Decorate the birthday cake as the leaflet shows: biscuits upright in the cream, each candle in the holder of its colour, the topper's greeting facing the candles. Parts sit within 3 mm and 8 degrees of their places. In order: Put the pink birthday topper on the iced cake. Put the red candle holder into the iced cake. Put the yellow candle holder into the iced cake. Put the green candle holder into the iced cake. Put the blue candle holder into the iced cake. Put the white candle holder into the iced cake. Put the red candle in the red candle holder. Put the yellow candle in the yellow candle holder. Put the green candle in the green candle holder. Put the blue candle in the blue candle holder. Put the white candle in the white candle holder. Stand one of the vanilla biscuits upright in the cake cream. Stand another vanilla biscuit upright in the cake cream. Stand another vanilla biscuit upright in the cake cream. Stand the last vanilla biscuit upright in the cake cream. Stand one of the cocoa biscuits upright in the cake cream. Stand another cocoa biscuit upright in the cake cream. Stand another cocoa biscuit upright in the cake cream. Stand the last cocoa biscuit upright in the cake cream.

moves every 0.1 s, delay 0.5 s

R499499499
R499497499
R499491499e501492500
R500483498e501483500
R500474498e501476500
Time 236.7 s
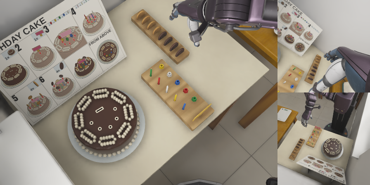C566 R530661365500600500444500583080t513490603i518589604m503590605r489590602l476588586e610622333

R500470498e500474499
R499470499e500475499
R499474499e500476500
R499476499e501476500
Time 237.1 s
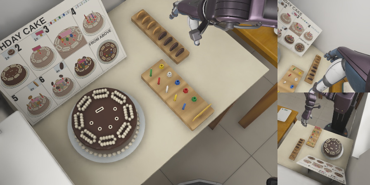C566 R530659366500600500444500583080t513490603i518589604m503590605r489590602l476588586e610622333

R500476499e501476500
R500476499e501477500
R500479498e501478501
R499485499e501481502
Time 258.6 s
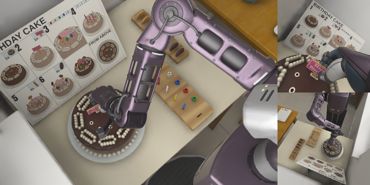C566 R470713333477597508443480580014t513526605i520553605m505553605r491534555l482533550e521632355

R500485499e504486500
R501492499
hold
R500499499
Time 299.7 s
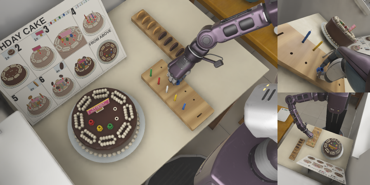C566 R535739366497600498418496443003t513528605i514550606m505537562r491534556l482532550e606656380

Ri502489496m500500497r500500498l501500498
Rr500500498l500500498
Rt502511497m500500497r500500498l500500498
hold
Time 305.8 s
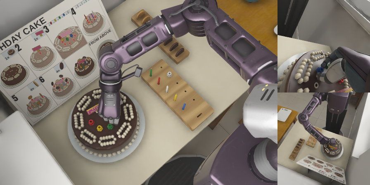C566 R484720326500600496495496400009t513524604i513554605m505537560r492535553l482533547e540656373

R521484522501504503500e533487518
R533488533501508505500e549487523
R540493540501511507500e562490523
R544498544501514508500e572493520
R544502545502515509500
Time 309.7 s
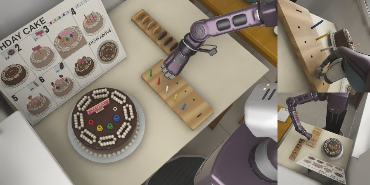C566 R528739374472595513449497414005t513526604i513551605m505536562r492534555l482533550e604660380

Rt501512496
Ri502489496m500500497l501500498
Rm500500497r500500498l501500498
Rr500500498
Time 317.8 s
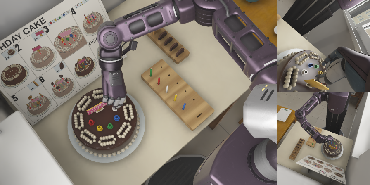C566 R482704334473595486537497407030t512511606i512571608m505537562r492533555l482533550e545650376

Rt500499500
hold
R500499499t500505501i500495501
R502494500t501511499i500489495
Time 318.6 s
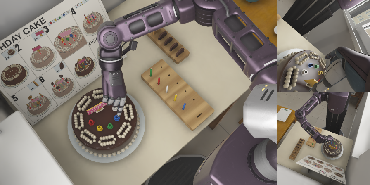C566 R482704334473595486537497407060t513489603i513587605m505537562r492533555l482533550e545650376

R527510523501518494500t501510496i501490497
R525514522501520493500t501509498i501489499
R523515520500521492500t501511499i501495499
R522516519499521492500t501508500i501495500
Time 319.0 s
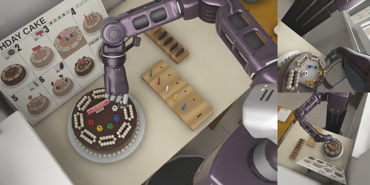C566 R485701337474596488533497406035t513506597i513571596m505537562r492533555l482533550e548648378

R521516518499521493500i501496500
R521517518499521493500t499496500i500497500e528500504
R521517518499521493500t499498499i500495498m500500498r500501499l500500499
R522518519498521493500t500501500i500499500m501500500r500500501l500499500
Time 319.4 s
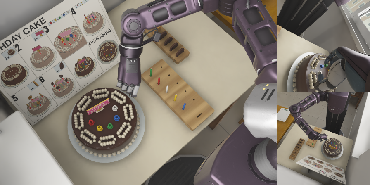C566 R496706347481598495506496400015t514520590i514558591m505537562r492533555l482533550e563648383

R522519520498521494500m500500501r500500501
R524522522497520494500t501500500i500500501l500500501
R525524523497519494500t500502499i500497499m500500499r500500499l500500499
R522525519498513496500t500501500i500499500m500501500r500500499l500501500
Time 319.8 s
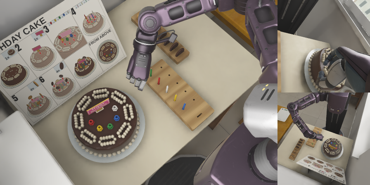C566 R503711353488599498482496402011t514522591i515554591m505536562r492533555l482533550e571649384

R516523514499507498500t500504499i500497499m500500499l500500499
R508517507t500501500i500502500m500500501l500500501
R502511502r500500501e498501500
R500505499i500502501e498499500
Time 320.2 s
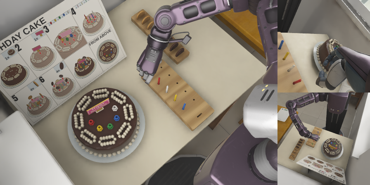C566 R512719361495600497457495410008t515524590i515553592m505536562r492534556l482533550e581651385

R499501499501500500500
R500500499
hold
hold
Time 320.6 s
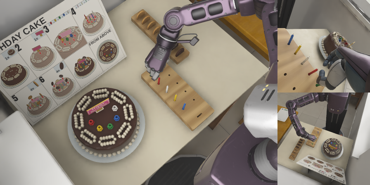C566 R517727367498600495449494414006t515526590i515553591m505536562r492534555l482533550e586655384

R500502497
R500505496
R501508495
R500510496
R500512497
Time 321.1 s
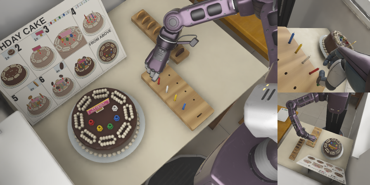C566 R517728367498600496448495414006t514526590i515553592m505536562r492534556l482533550e586655384

R500513498
R500511498
R500508499
R500504499
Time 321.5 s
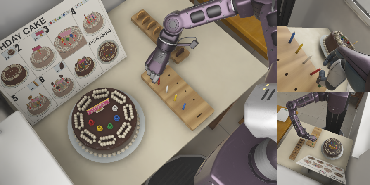C566 R517730366498600496449495414006t514526590i515553592m505536562r492534556l482533550e585655384

hold
hold
hold
Rt500505500i500495500
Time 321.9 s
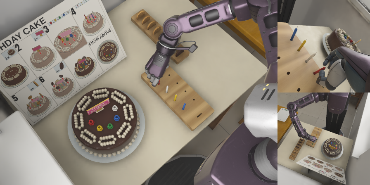C566 R517734365498600495449495414006t514526590i515553592m505536562r492534556l482533550e584658384

hold
Ri500495500
Ri501495500
Rt500501501i501495500
Rt500498500i500499499
Rt500501499i500498498m500500499r500500499l500500499
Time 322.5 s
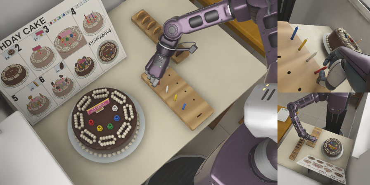C566 R517735365498600496449495414003t514528590i515551592m505536562r492534556l482533550e584659384

Rt501503497i501497497m500500497r500500497l501500498
Ri501497498
Rt501504498i501496499m500500497r500500497l501500498
Rm500500497l500500498
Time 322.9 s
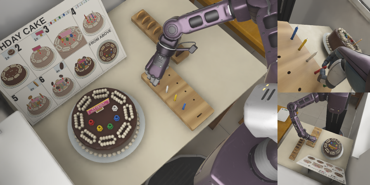C566 R517735365498600496449495414000t514530591i516546593m505536562r492534556l482533550e584659384

Ri500497499r500500498l500500498
Ri500497498m500500497r500500498l500500498
hold
R500496499
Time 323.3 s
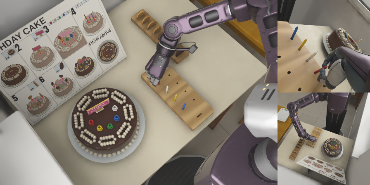C566 R517735365498600496449495414000t515530589i516546591m505536560r492534554l483533549e584659384

R500491499m500501499r500501498l500501499
R499482498
R498474495
R494468487500501500500e504481502
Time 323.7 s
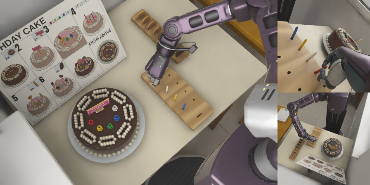C566 R517735365498600496449495414000t515530589i516546591m505537556r492533551l482533546e584659384

R488464476500503500500r499501499l500501499e500479502
R479464468500506500500e489479502
R471466463500507500500e480480502
R465470463500508500500e472479502
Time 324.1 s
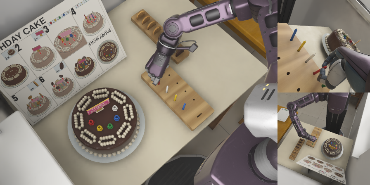C566 R517731365497600496448495414000t515530589i516546591m505537555r492534549l482534545e586656384

R461472464500509500500e464478499
R458473465499510500500e460476497
R456475466499510500500e455475493
R454476468499509501500
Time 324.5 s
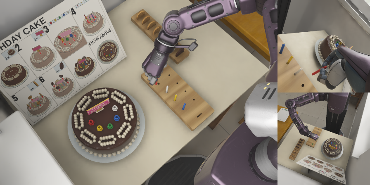C566 R512718356497600496444495417000t515530589i516546591m505537555r491535548l482535544e583648385

R453481470500509501500
R452482471500509501500
R451484471500509500500e450478477
R452487472500507500500e453482475
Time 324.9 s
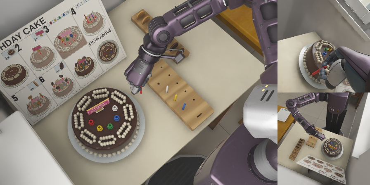C566 R500709345497600497436496423000t515530589i516546591m505537555r491535548l482535544e572642384

R456493474500505501500
R465500479500503501500
R478506486
R489509493
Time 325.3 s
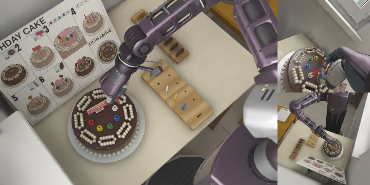C566 R482701334497600496428495431000t515530589i516546591m505537555r491535548l482535544e554633379

R496509497
R499506498
R500503499
R500501499
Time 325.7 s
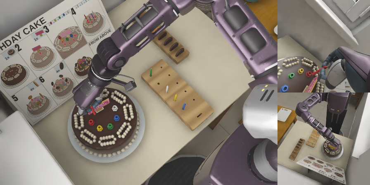C566 R466698324497600496423495436000t515530589i516546591m505537555r491535548l482535544e538629370

hold
hold
R501504499
R501508499500500501500
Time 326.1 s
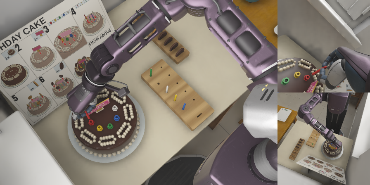C566 R463701322496600496423495437000t515530589i516546591m505537555r491535548l482535544e535632369

R501511499
R501510499
R501510500500500501500
R501510499
R500507499
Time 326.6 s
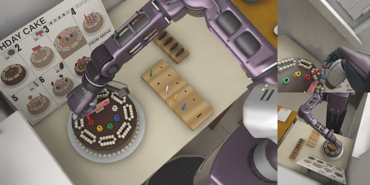C566 R463702322496600496423495437000t515530589i516546591m505537555r491535548l482535544e535632369

hold
R500500499
hold
hold
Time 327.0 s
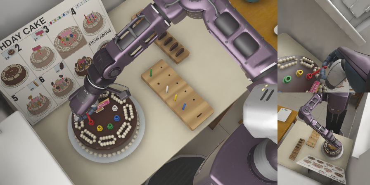C566 R464707323495600496423493437000t515530589i516546591m505537555r491535548l482535544e534635369

hold
R500503499
R500506499499500500500
R500506499
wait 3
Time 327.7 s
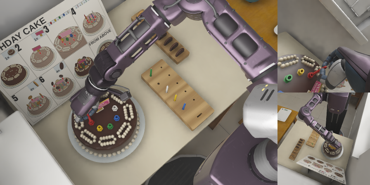C566 R464708323494600496423493437000t515530589i516546591m505537555r491535548l482535544e534635369

hold
R500502499
R500505499
R500505499
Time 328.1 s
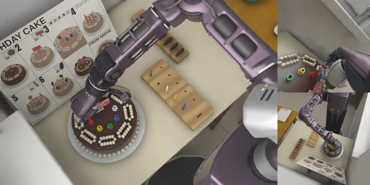C566 R464710323494600495423492437000t515530589i516546591m505537555r491535548l482535544e534637369

R500504498
hold
hold
hold
hold
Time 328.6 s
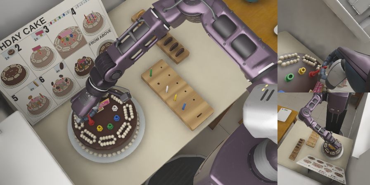C566 R463711323494600495423493437000t515530589i516546591m505537555r491535548l482535544e534638369

hold
Rt500502499i500498499
Rt500500499i500499500
Rt500498500i500502500
Rt500496500i500504500
Ri500504500
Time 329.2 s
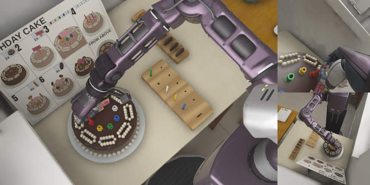C566 R463712323494600495423493437000t515530589i516546591m505537555r491535548l482535544e534639369

Ri499505500m500500501r500500501l500500501
Rt500500501m500499504r500498502l500498502
Rt500500501m500499506r500499505l500499502
Rm500500505l501498503
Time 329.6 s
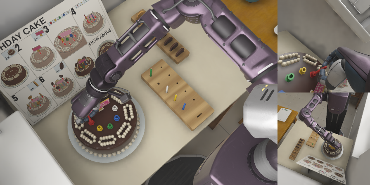C566 R463712323494600495423492437001t515529589i516547591m505537555r491535548l482535544e534639369

Rm500500504r500500503
Rm500500502r500500502l501499502
Rr500500502
Rl500500501
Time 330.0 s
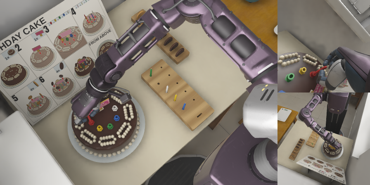C566 R463712323494600495423492437006t515526590i515552591m505536558r491533551l482534546e534639369

R500498499t500499500i500501500l500500501
R500493499r500500501e500492499
R501486500l500500501
R508482502
R517483505501499500500
R532489511501497500500
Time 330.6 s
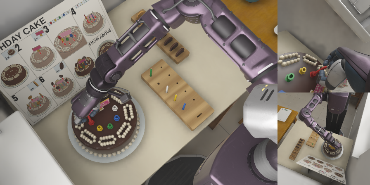C566 R463712323494600495423492437006t515526590i515553592m505536562r491534555l482532549e534639369

R544497517500495499500
R554506521500493499500e549508526
R557511522500491499500e552515524
R558515522500490499500e555519521
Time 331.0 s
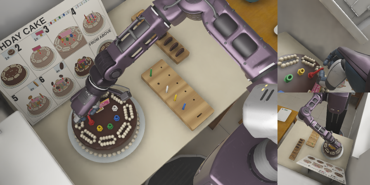C566 R464708323494600495423492437007t515525590i515554592m505536562r491534556l482532550e535635369

R557517521500489499500e558523518
R557519521501489499500e558523513
R557520522501489499500e555522507
R556521522501490499500e554519504
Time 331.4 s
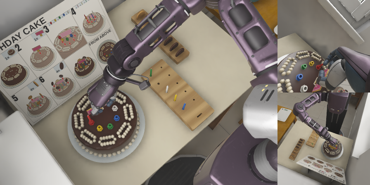C566 R481706330495600495427493432007t515525590i515554592m505536562r491534556l482532550e553635379

R555522521500490499500
R553522520500492499500
R548522518500493499500
R537520514
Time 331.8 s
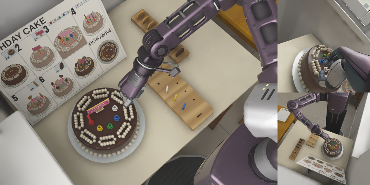C566 R502712339495600495437494423007t515525590i515554592m505536562r491534556l482532550e574643385

R523518508
R510514504
R503510501501500499500
R500505500
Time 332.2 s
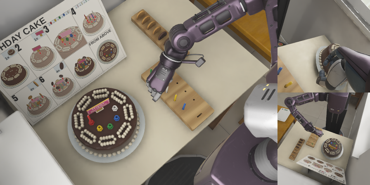C566 R522720347496600495446494416007t515525590i515554592m505536562r491534556l482532550e593649384

hold
hold
hold
R500502497
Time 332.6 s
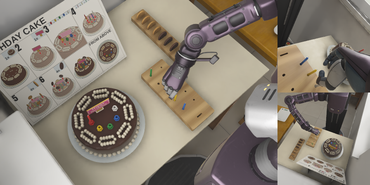C566 R531727351497600495448494414007t515525590i515554592m505536562r491534556l482532550e598652383

R500505496
R501509495
R501511496e495502501
R501513497
R499512498
R500511499
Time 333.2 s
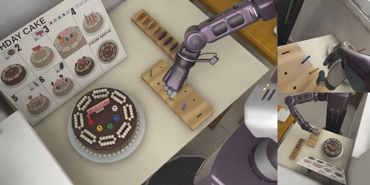C566 R531728350497600496448495414007t515525590i515554592m505536562r491534556l482532550e598652383

R500508499
R500504499
hold
hold
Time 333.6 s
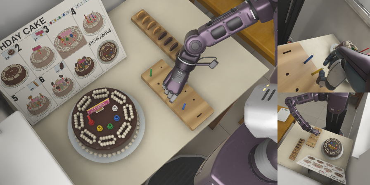C566 R531732349497600496449495414007t515525590i515554592m505536562r491534556l482532550e596654383

Rt500505500i500495500
hold
Ri501495500
Rt500502500i501495500
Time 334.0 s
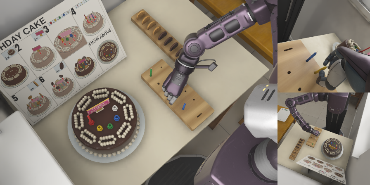C566 R531735349497600496449495414007t515525590i515554592m505536562r491534556l482532550e595655383

Ri501495500
Ri500497500
Rt500501499i500499499r500500499
Rt500503497i500497497m500500498r500500497l501501498
Rm500500497
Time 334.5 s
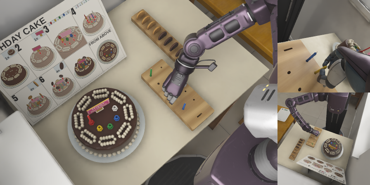C566 R531735349497600496449495414000t515530590i515549592m505536562r491534556l482532550e595655383

Rt501504498i501496498l501500498
Rt501504499m500500497r500500498l500500498
Rr500500498
Rm500500497r500500498l500500498
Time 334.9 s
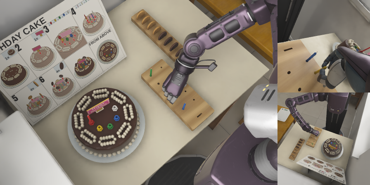C566 R531735349497600496448495414000t514530590i516546592m505536562r491534555l482532550e595655383

Rr500500498
R499496499
R499490499m500501498r500501498l500501499
R498480498
